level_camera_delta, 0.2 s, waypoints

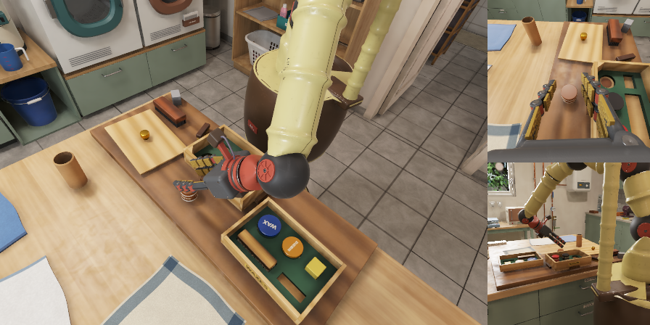R -85 512 394, -62 65 44, 58 0 81, 53. Camera 1505, 6 76 65, 100 -8 0

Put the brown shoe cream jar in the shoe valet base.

R501520499
